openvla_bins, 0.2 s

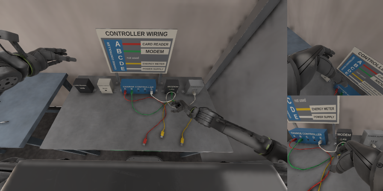R 179 77 640, -65 33 69, 19 -81 56, 18, tips 12 18 105, 13 61 106, 5 36 62, -8 34 55, -18 33 50. L -287 -152 390, 65 -25 72, 72 50 -48, 81, tips 13 10 103, 18 -89 104, 3 -89 105, -11 -90 102, -24 -88 86. Base. Camera 664, 0 -57 -82

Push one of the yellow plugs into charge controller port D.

124 135 126 129 112 105 59 128 128 128 128 128 128 128 128 128 128 128 128 128 128 128 128 128 128 128 128 128 255 128 128 128 128 128 128 128 128 128 128 128 128 128 128 128 128 128 128
